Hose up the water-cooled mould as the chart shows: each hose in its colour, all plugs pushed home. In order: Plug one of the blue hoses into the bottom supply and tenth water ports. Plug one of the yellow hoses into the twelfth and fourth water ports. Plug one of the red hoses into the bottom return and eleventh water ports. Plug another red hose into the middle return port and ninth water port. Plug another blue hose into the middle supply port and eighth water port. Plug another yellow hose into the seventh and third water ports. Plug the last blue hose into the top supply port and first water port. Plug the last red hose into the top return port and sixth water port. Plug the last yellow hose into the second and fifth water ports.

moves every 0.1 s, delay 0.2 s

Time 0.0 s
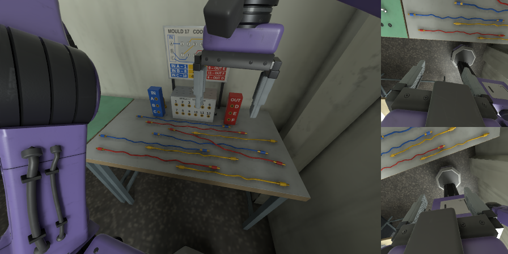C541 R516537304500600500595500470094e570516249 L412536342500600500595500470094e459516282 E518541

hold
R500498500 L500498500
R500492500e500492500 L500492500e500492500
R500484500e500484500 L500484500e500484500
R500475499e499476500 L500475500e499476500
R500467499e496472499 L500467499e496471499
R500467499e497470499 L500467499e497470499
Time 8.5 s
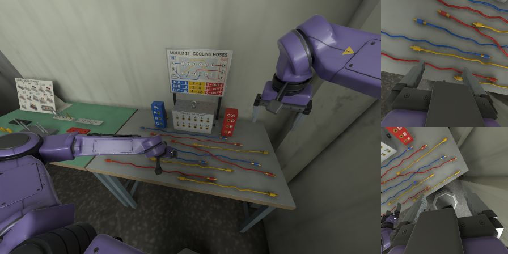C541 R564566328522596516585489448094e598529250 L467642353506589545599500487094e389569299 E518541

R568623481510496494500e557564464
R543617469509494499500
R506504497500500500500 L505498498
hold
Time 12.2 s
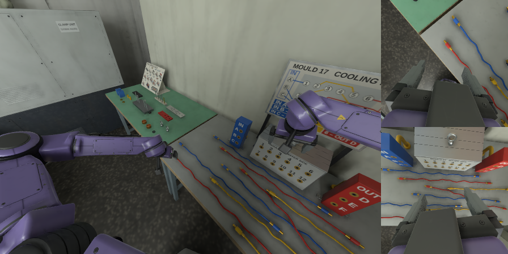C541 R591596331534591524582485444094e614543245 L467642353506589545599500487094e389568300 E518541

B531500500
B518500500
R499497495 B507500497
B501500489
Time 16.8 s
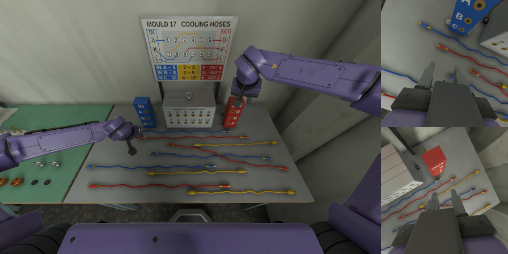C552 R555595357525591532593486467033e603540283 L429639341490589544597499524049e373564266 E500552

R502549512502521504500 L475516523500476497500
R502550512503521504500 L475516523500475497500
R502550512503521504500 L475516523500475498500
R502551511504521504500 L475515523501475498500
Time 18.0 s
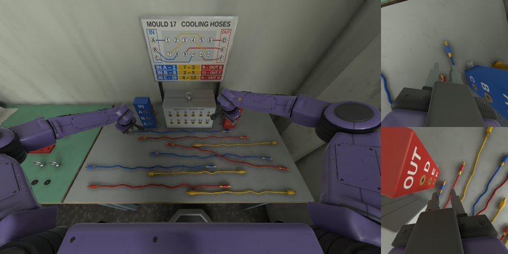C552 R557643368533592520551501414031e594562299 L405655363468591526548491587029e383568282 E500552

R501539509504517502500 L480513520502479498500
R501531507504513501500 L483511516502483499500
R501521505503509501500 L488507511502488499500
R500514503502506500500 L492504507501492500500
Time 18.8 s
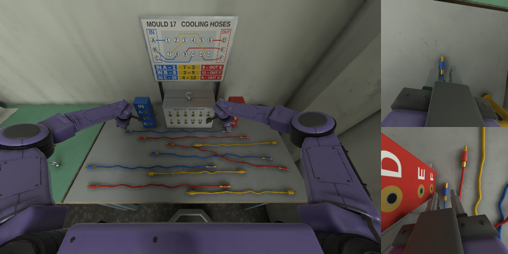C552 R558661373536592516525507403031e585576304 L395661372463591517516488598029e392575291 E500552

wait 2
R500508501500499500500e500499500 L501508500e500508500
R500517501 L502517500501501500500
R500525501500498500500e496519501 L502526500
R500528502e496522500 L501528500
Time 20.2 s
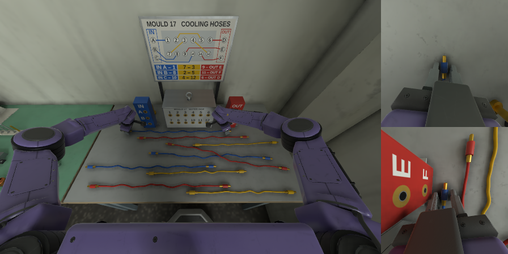C552 R558672373536592517527507404031e583583305 L396671373463591518516487598029e394581293 E500552

hold
hold
R499500500 L501501500
R497492500 L503492500
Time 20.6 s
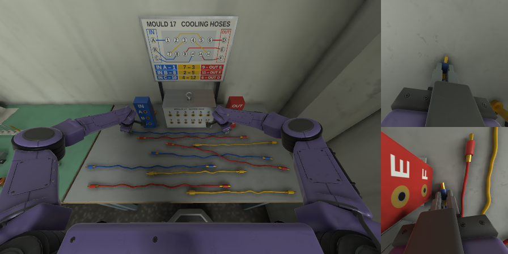C552 R558672373536592517526508404015e583583305 L396672373463591518516487598015e394581293 E500552

R494482499 L506482499
R489471497500496499500 L510471497499505500500
R483465493499492499500 L514466493499510500500
R479471490499485499500 L516473490498516501500
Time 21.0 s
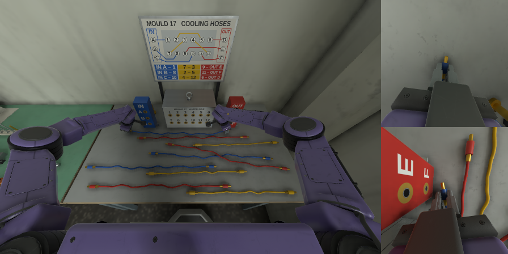C552 R557669373535592517527507404015e584582304 L397669372463591518516487598015e394580292 E500552

R476481488499481499500 L516484488498521501500
R475491488499478499500 L515494488498524501500
R475497488499476499500 L516498488498525501500
R475498487499476499500 L516499488498525501500
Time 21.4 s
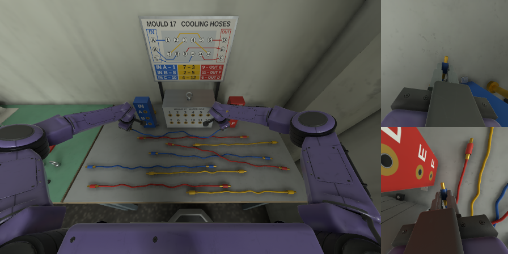C552 R550661370533592522541506409015e585575304 L402661370466591523533489594015e390574289 E500552

R474498487499476499500 L515500487498525501500
R474498487499476499500 L516500488498525501500e487499486
R474498487499475499500 L515500488499526502500
R474499487499475499500 L516500488499526502500
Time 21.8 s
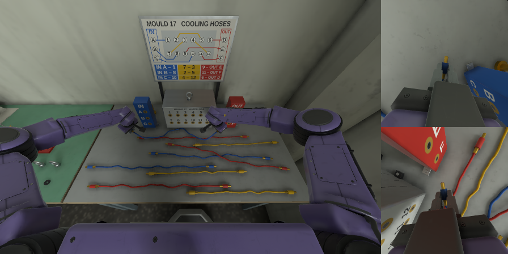C552 R542660366528592529563505423015e586573304 L406661366472591530557491581015e386572285 E500552

R473499488500475499500 L516500488499526502500
R472499489500476499500 L516500488499525502500
R469498491500476499500 L517500489499525502500
R465499495500476499500 L520500492499525502500
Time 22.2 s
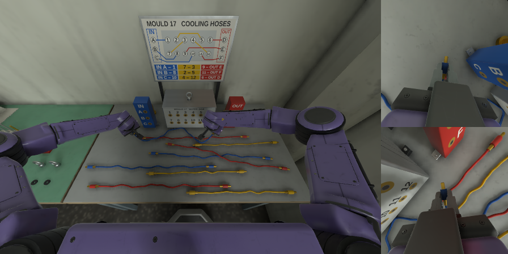C552 R534660362521591535582503443015e586571303 L411661362479591535578494562015e382571281 E500552

R460499499500475499500e486503505 L523501495499526502500
R456500503500475499500e479505507 L527502500499526502500
R453500506500475499500e477507507 L531502504500526502500
R452499508500476499500 L534502507500526502500
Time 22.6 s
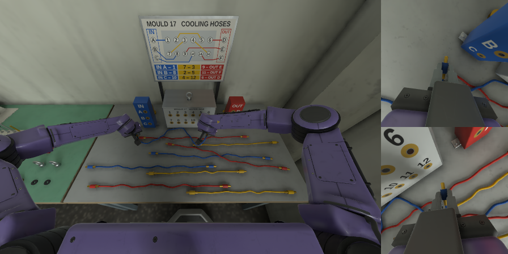C552 R523660361512591539594502466015e583570305 L417661360487591539592496539015e381571279 E500552

R452499510500477499500 L534502510500524502500
R461501515501481500500 L529503516500521502500
R471503520501486500500 L523505521500516501500
R483503520 L514505521
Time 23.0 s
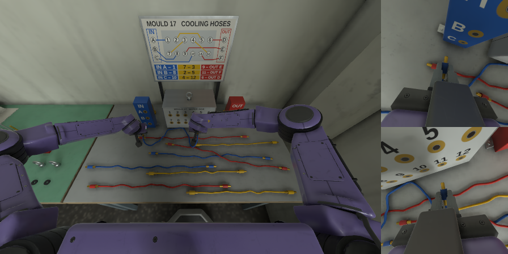C552 R508659363503591541600500491015e575572307 L428662362496591541599499512015e383570282 E500552

R491503516 L508503518
R497502510 L503501511
R499500505
hold
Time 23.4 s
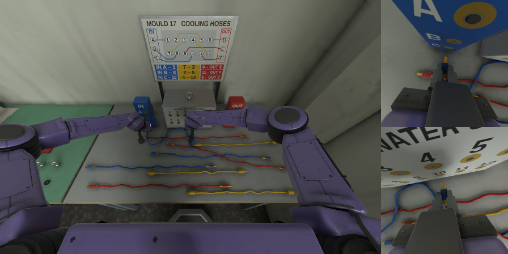C552 R503661369499591541600500500015e569575307 L432663368500591541600500502015e388571287 E500552

hold
hold
R500500502500499500500 L500499503501501500500
R501499504 L500498506
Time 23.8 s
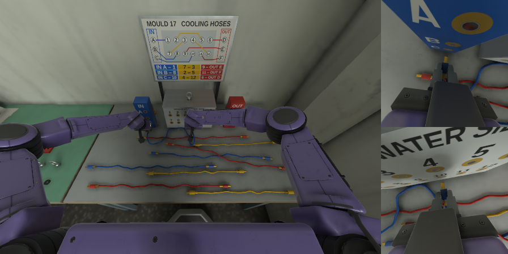C552 R502660370499591542600501501015e568575308 L432663369500591542600500501015e389571288 E500552

R501499506499499500500 L500497508502501500500
R500499507 L501497508
R500499507 L501498508
R500500507 L501499508
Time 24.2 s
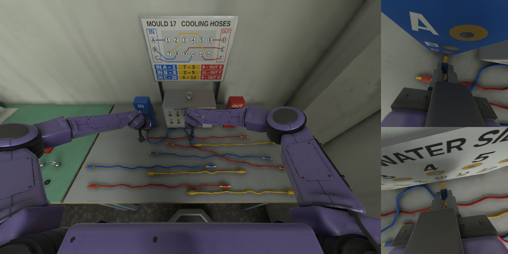C552 R503660371499591541600500501015e568576308 L432663371500590543600500500015e389571288 E500552

R500500508 L500499509
R500500510 L500499510
R500499511 L500500510
R500499511 L500500511501500500500
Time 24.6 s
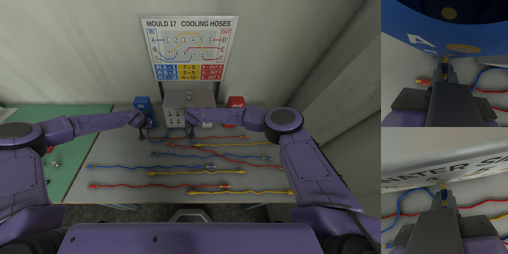C552 R503660374499591541600500502015e567576308 L432662373500590543600500500015e390572289 E500552

R500499512 L500500512
R500500514 L500500514
R499500513 L500500513
R499500513 L500500513
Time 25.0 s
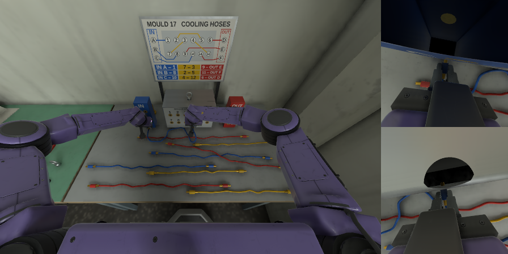C552 R503660377499592540600500502015e565577309 L432662376500590543600500501015e392572292 E500552

R499500515 L500500515
R500500516 L500500516
hold
hold
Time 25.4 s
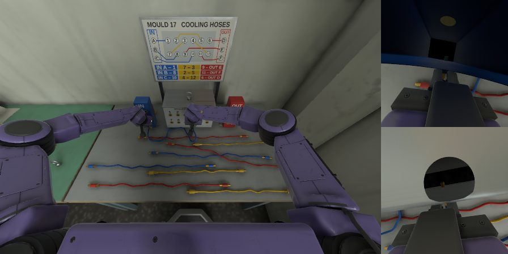C552 R502660378500592539600500501015e563578310 L432662378500591542600500501015e393573294 E500552

R500500508 L500500507e497502498
R500500504 L500500504e496501497
R500500501 L500500501e494502496
R500500499 L500500499
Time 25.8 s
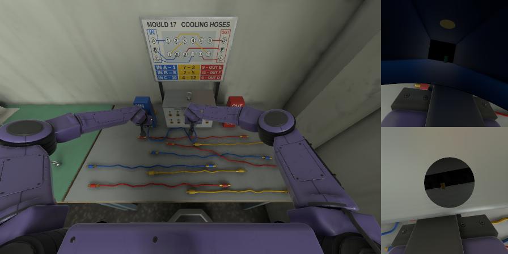C552 R502660379499592539600500501015e563579310 L432663379500591542600500501015e394573294 E500552

R500500500 L501500500
R500500502 L501500502
hold
hold
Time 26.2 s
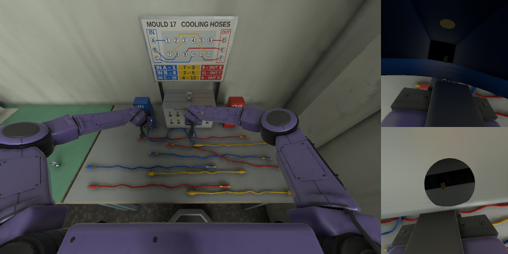C552 R503661377499592540600500502015e565578308 L432663377500590543600500501015e392573291 E500552

hold
R500500502501500500516 L501500502500500500516
hold
hold
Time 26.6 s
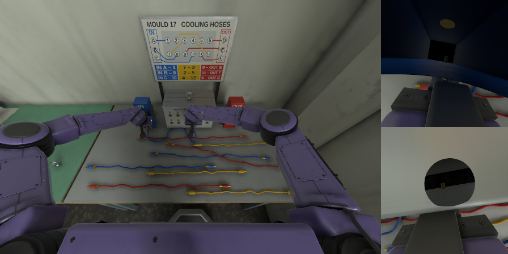C552 R503661378499592540600500502016e564578308 L432663377500590543600500501018e392574292 E500552

R500500500500500500500 L500500500
R500498499 L499499499
R500493496 L500491495
R501486493 L501483490
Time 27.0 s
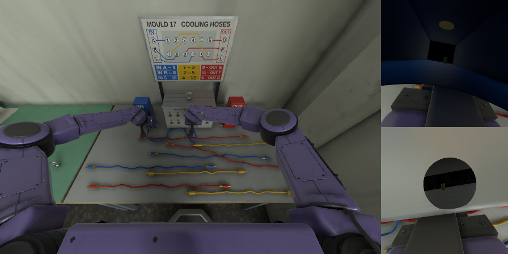C552 R503661378499591541600500502031e564578308 L432663378500590543600500501031e392574291 E500552

R507477488500502500500 L507475484500495500500
R515471484500505500500 L514472479500490500500
R529475485500511500500 L523479479500484500500
R542484487499516500500e532486494 L529489481500479500500
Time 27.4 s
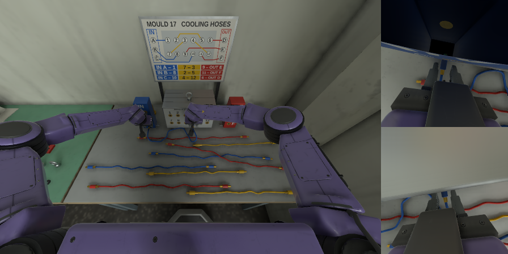C552 R504656375499591541600500501031e567575308 L433658374499590543600500503031e391571290 E500552

R551492491499519500500 L534497484499476500500
R556497494499521500500 L535500485499475500500
R558499495499522500500 L536501485499475500500
R558499494499522500500 L535501484500474500500
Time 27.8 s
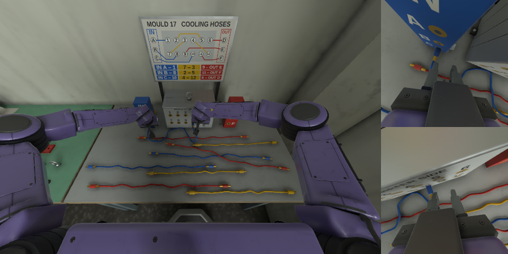C552 R516651372506591540599501485031e576569306 L442654369490590542597499525031e393567292 E500552

R558499493500522499500 L535502484500474500500
R557499493500522499500 L536502484500474500500
R557499494500522500500 L537502484499475500500
R557499494499522500500 L537502484499475500500
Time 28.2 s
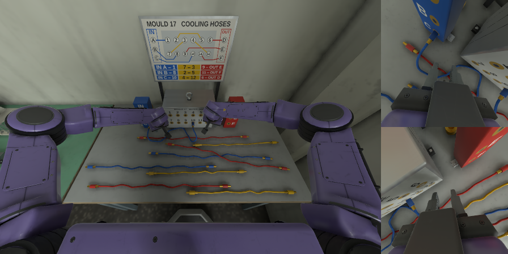C552 R534650370515592537592501462031e586567303 L453654364479591537586499551031e403566298 E500552

R557499494499521500500 L537502484499475500500
R557498493499522500500 L536502483500475500500
R557498493500522500500e526502485 L537501483500475499500
R557499493499522500500 L537501483500475499500e536510508
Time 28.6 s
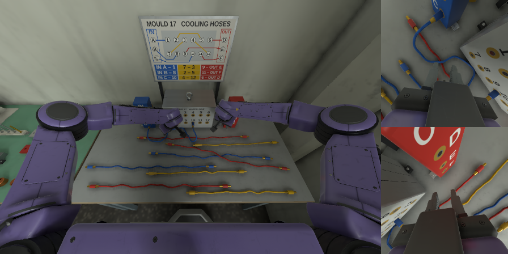C552 R551650368523592533581501441031e594565299 L464655359470591529569500572031e415567303 E500552

R557499493499521500500 L537502483499474499500e537514507
R557499493499521500500 L537502483499474499500
R556499493500522500500 L537502483500474499500
R556499493500522499500 L538501483500475499500
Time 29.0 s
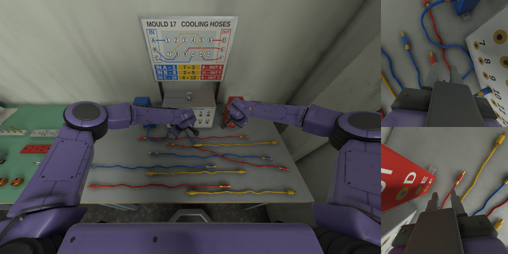C552 R567650367529592527567501426031e603566294 L475655355465591521550499587031e427570306 E500552

R556498493500522500500 L538502483500475500500
R556498492500521500500 L538502483500475499500
R554499492500521500500 L538502483500475499500
R551499493500520500500 L537501483500476499500
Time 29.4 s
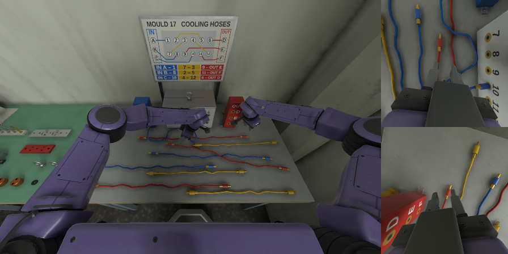C552 R587649364534592518546501411031e609566289 L488656349461592509521500598031e439574307 E500552

R542499494499517500500 L533501485500478499500
R534499496499513500500 L527501488500482499500
R523499497500509499500 L519501491500487500500
R515499498500506499500 L512501494500492500500
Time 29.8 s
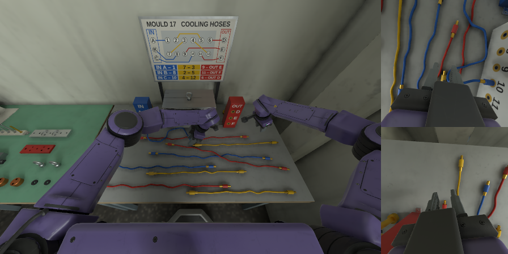C552 R602649362537592510526500404031e613566286 L499656344461592498495500600031e450577306 E500552

R508499499
L503500499
L501500499500499500500
hold
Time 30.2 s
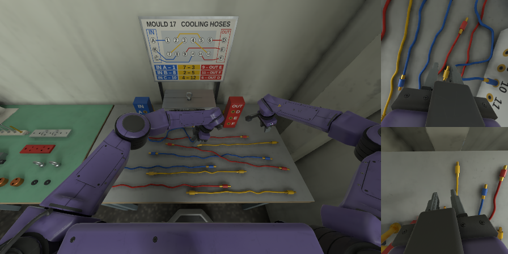C552 R607649362538592508520500402031e614567285 L503657342461592495486500599031e456579305 E500552

L500500500
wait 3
B502500495
B506500481
R501500500 B511500464
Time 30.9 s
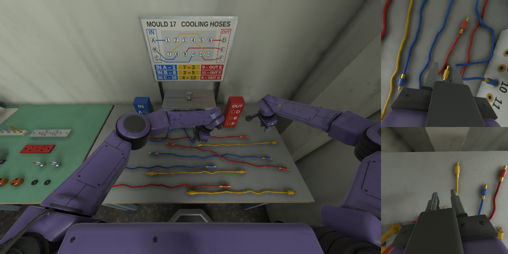C552 R607649362538592508520500402031e614567285 L503657342461592494485500599031e456579305 E500552

R503501500 L502501501 B514499454
L503501501 B513499457
B509500472
hold
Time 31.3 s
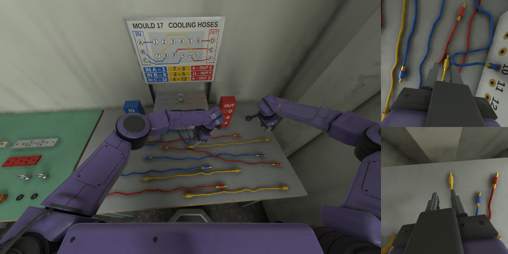C552 R608649362539592508520500402031e614567285 L504657342461592494485500599031e457579305 E500552

R495497499 L496498498
hold
hold
hold
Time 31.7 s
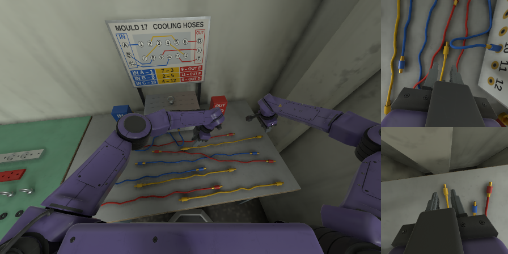C552 R608649362538592508520500402031e614567284 L503657342461592494485500599031e456580305 E500552

hold
hold
hold
R499508499
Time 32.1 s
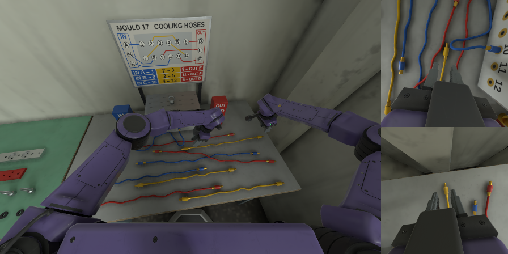C552 R607649362538592508520500402031e613567284 L503657342461592494485500599031e456579304 E500552

R500518499
R501528499
R500531499
R500527499
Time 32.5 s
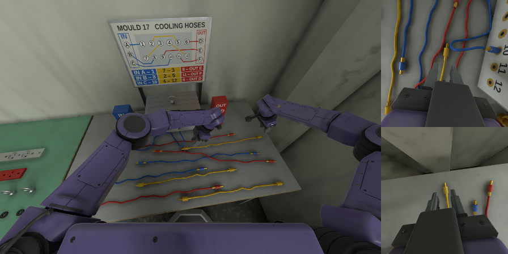C552 R608650362538592508520500402031e614567285 L503657342461592494485500599031e457579305 E500552

R499520499
hold
hold
hold
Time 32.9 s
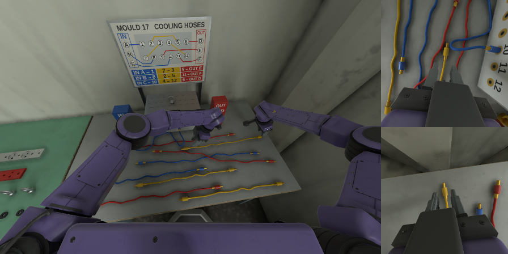C552 R608660361538592507520500402031e612571287 L503657342461592494485500599031e456579305 E500552

R500501500
R500500500500501500500
hold
hold
hold
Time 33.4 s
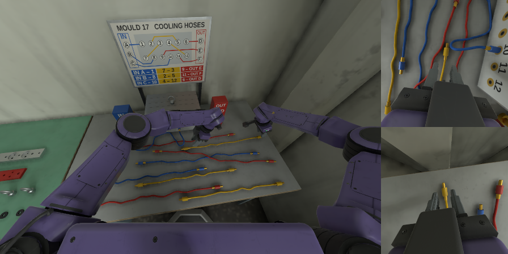C552 R607661361538592508520500402031e612572287 L503657342461592494485500599031e456579305 E500552

R500509500500501500503
R500518501
R500526501500501500500
R500529502500501500500
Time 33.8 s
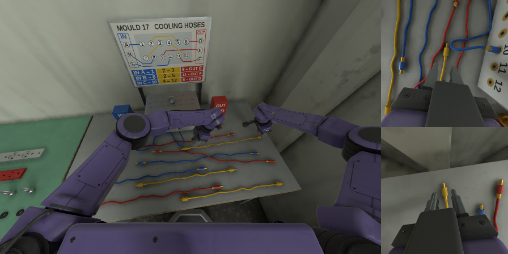C552 R608662361538592507519500402034e612572287 L503657342461592494485500599031e456579305 E500552

R500526501
R500520500
hold
hold
